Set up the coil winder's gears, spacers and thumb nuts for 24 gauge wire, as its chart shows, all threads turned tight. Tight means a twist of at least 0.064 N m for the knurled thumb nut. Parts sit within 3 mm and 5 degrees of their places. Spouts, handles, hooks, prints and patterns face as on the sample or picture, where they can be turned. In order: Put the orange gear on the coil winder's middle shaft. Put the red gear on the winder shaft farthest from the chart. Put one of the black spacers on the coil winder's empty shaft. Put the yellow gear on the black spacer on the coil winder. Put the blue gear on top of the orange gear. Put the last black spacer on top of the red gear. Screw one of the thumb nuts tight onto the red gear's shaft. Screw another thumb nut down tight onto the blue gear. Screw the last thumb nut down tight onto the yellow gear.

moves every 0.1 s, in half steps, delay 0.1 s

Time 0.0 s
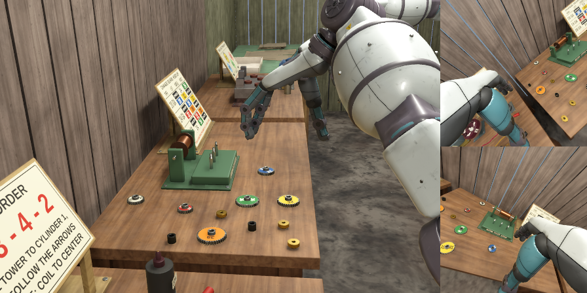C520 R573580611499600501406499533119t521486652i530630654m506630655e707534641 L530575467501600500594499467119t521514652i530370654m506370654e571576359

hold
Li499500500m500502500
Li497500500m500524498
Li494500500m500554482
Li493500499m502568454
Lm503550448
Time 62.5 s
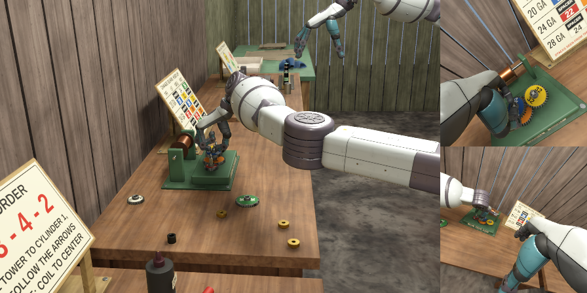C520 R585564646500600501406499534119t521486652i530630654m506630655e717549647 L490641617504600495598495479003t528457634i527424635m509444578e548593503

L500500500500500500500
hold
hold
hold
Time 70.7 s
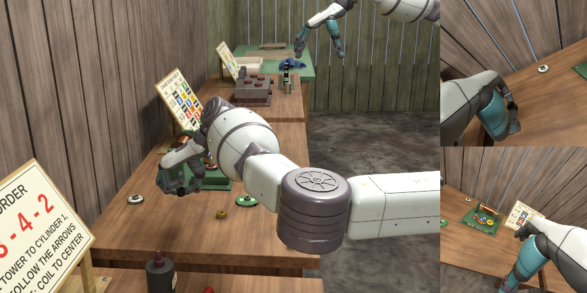C520 R585564646500600501406500534119t521486652i530630654m506630655e717549647 L470638534499600500600501503007t524462633i527426635m509444579e533594426

L528486609502510499500e491490587
L530488608501510502500e495490586
L529488606501510502500e498490589
L527488607500510500500e502492590
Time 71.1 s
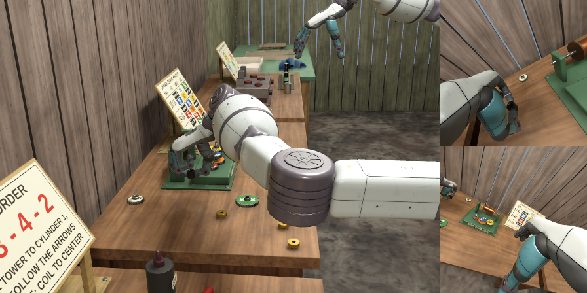C520 R585564646500600501406499534119t521486652i530630654m506630655e717549647 L476635560499600500600501494007t524462633i527426635m509444579e532592444

L527488607500510500500e506492593
L529488608501508502500e510492594
L528486609503508501500e514494592
L528490609503508501500e518494593
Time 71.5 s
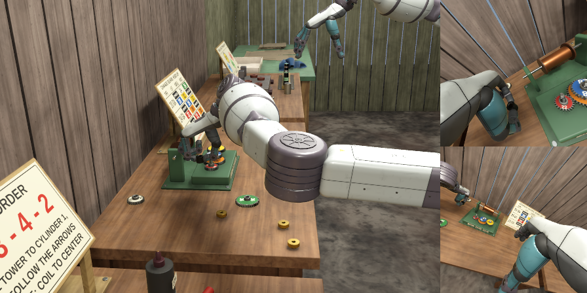C520 R585564646500600501406499534119t521486652i530630654m506630655e717549647 L481632580500600500599500489007t524462633i527426635m509444579e534590465

L528496604500506500500e523496596
L524502593500506500500e524496587
L521508577
L513516551
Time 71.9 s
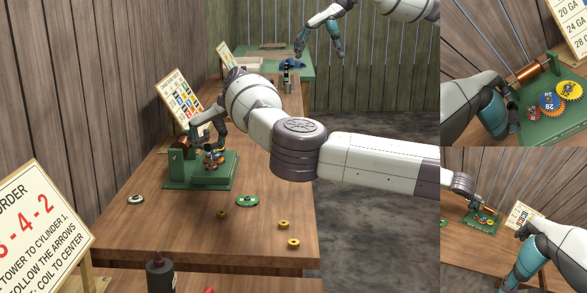C520 R585564646500600501406499534119t521486652i530630654m506630655e717549647 L486632600500600500599500485007t524462633i527426635m509444579e539589484

L507520527
L501512508
hold
L500500500
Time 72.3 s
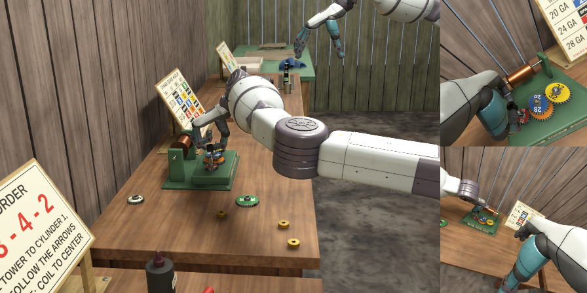C520 R585564646500600501406499534119t521486652i530630654m506630655e717549647 L487635603500600500599500485007t524462633i527426635m509444579e540591487

hold
hold
hold
hold
L499506498501500504500
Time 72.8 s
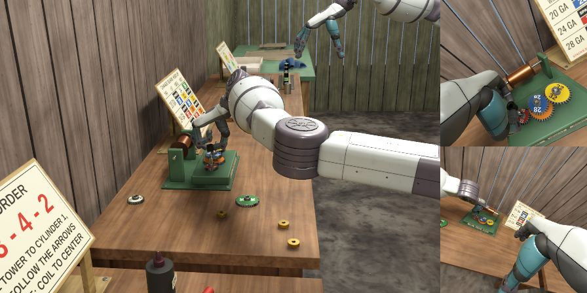C520 R585564646500600501406499534119t521486652i530630654m506630655e717549648 L487635604500600501599500485007t524462633i527426635m509444579e540591487

L500510500502500506500
L500512500
L500512500
L499518498
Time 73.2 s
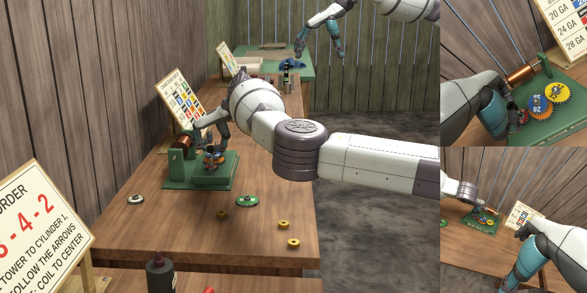C520 R585564646500600501406499534119t521486652i530630654m506630655e717549647 L487637604497600501599503485007t524462633i527426635m509444579e540592486

L500522500
L500526500
L500526500
L500524500e499506496
